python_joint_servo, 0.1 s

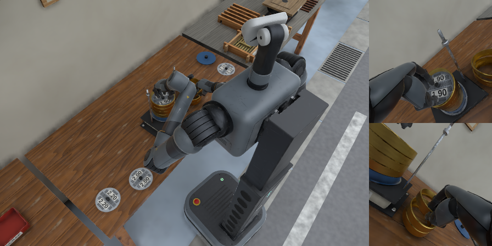R joints -19 26 -32 108 -33 -30 54, 474 -168 102, 37 3 -93, 92 12 37, 0, tips 17 39 123, 24 55 125, 6 53 124, -14 58 121. L joints 20 28 -51 121 -1 -92 65, 489 50 233, 1 -1 -100, -100 -8 -1, 27, tips 17 -25 124, 25 -68 124, 6 -68 125, -15 -69 121. Torso joints 733. Base. Camera -253 583 1274, 43 -38 -82, -66 -75 0
right.servo_j([-0.326, 0.462, -0.558, 1.891, -0.580, -0.530, 0.935])
right.gripper.move(0.000)
right.move_thumb(0.017, 0.039, 0.123)
right.move_index(0.024, 0.055, 0.125)
right.move_middle(0.006, 0.053, 0.124)
right.move_ring(-0.014, 0.058, 0.121)
left.servo_j([0.342, 0.482, -0.885, 2.116, -0.013, -1.614, 1.132])
left.gripper.move(0.027)
left.move_thumb(0.017, -0.025, 0.124)
left.move_index(0.025, -0.068, 0.124)
left.move_middle(0.006, -0.068, 0.125)
left.move_ring(-0.015, -0.069, 0.121)
torso.move(0.733)
base.move(0.000, 0.000, 0.000)

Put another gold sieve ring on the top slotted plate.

right.servo_j([-0.328, 0.460, -0.557, 1.893, -0.586, -0.529, 0.936])
right.move_thumb(0.023, 0.074, 0.104)
right.move_index(0.022, 0.031, 0.113)
right.move_middle(0.006, 0.044, 0.119)
right.move_ring(-0.014, 0.053, 0.119)
left.servo_j([0.224, 0.517, -0.909, 2.236, -0.115, -1.707, 1.226])
left.move_thumb(0.017, -0.024, 0.123)
left.move_middle(0.006, -0.069, 0.125)
